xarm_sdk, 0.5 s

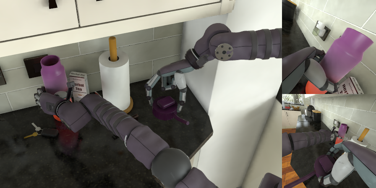R 518 -42 244, -10 45 -89, 98 22 0, 67, tips 17 0 140, 24 83 141, 6 82 140, -9 37 58, -23 36 52. L 946 8 129, 49 -77 -40, -84 -54 0, 69, tips 15 -2 140, 21 -84 140, 4 -86 140, -13 -89 136, -28 -83 121. Camera 193 578 934, 41 -61 -68, -83 -56 0
right.set_servo_cartesian([518.5, -42.5, 244.1, -179.9, -27.5, 102.5])
right.set_gripper_position(500)
right.move_thumb(16.8, 0.3, 140.3)
right.move_index(24.5, 82.6, 140.8)
right.move_middle(6.5, 82.3, 140.3)
right.move_ring(-9.2, 36.6, 57.8)
right.move_little(-23.1, 36.0, 51.9)
left.set_servo_cartesian([946.4, 8.0, 128.7, 179.6, -66.6, -57.0])
left.set_gripper_position(512)
left.move_thumb(15.5, -1.5, 139.5)
left.move_index(20.7, -84.3, 140.4)
left.move_middle(4.1, -86.4, 140.3)
left.move_ring(-12.7, -89.1, 136.0)
left.move_little(-27.6, -83.1, 120.6)

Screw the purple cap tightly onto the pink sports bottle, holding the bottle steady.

right.set_servo_cartesian([537.1, -26.3, 286.6, -181.8, -25.9, 107.1])
right.set_gripper_position(391)
right.move_thumb(18.6, 44.9, 132.2)
right.move_index(21.8, 57.3, 135.6)
right.move_middle(6.0, 59.3, 134.1)
right.move_ring(-9.2, 36.7, 57.9)
right.move_little(-23.1, 36.0, 52.0)
left.set_servo_cartesian([874.4, 21.1, 144.5, 179.4, -66.6, -56.9])
left.set_gripper_position(396)
left.move_thumb(17.4, -44.5, 132.5)
left.move_index(19.7, -58.3, 135.4)
left.move_middle(4.1, -70.4, 137.3)
left.move_ring(-12.5, -81.9, 134.9)
left.move_little(-27.6, -81.1, 120.5)
